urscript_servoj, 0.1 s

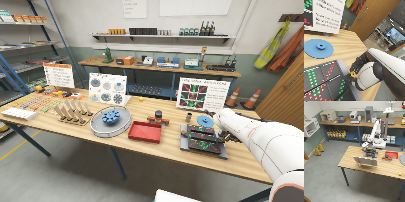R joints 12 -8 131 -60 43 68, 504 -188 73, 2 -5 -100, 55 -83 5, 18, tips 22 46 176, 34 84 178, 9 86 177, -14 57 92, -30 56 83. Torso joints 453. Base. Camera 26 176 655, 79 18 -59, 23 -97 0
servoj([0.2175, -0.1364, 2.2872, -1.0510, 0.7455, 1.1903])
rq_move(222)
set_thumb([0.022, 0.046, 0.176])
set_index([0.034, 0.084, 0.178])
set_middle([0.009, 0.086, 0.177])
set_ring([-0.014, 0.057, 0.092])
set_little([-0.030, 0.056, 0.083])
set_torso([0.453])
set_base([0.000, 0.000, 0.0000])

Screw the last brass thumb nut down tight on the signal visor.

servoj([0.1391, -0.0461, 2.1963, -1.1410, 1.0244, 1.3976])
rq_move(252)
set_thumb([0.022, 0.055, 0.173])
set_index([0.033, 0.079, 0.176])
set_middle([0.008, 0.080, 0.175])
set_ring([-0.014, 0.057, 0.088])
set_little([-0.029, 0.057, 0.079])
set_base([0.000, 0.000, -0.0002])
